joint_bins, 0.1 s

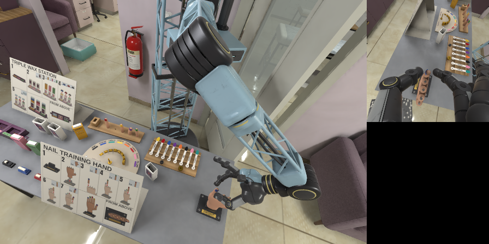R joints 30 80 55 89 98 -96 78, 688 -93 239, -34 -55 -76, -89 45 7, 23, tips 0 -24 175, 30 114 165, 0 22 178, -30 113 166. Torso joints 799. Base. Camera 819 -395 884, -57 33 -76, 33 93 15

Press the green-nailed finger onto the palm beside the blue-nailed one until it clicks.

131 124 129 134 130 128 129 47 128 128 128 128 128 128 128 128 128 128 128 128 128 128 128 128
